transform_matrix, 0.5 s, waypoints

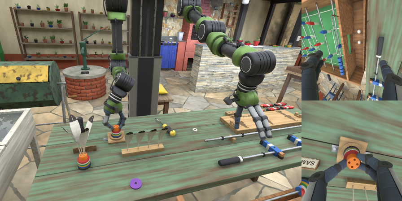R 468 -264 73, -3 7 -100, -36 93 8, 18, tips 0 -16 142, 12 18 146, -12 19 146. L 803 190 237, 41 10 -91, -91 13 -40, 126, tips 0 75 145, 12 -74 147, -12 -74 147. Base. Camera 1215 -296 571, -87 24 -42, 24 97 6
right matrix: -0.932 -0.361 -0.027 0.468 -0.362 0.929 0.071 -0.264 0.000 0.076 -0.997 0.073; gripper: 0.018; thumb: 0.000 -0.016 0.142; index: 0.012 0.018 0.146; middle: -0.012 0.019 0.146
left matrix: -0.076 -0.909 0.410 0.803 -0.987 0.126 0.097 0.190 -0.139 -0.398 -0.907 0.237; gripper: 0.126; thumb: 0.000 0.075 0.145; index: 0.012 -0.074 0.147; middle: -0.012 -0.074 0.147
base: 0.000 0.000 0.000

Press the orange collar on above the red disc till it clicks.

right matrix: -0.932 -0.361 -0.026 0.466 -0.362 0.930 0.069 -0.264 -0.001 0.074 -0.997 0.070; gripper: 0.023; thumb: 0.000 -0.020 0.143; index: 0.012 0.021 0.146; middle: -0.012 0.022 0.146
left matrix: -0.076 -0.909 0.411 0.803 -0.987 0.126 0.097 0.190 -0.140 -0.398 -0.907 0.237
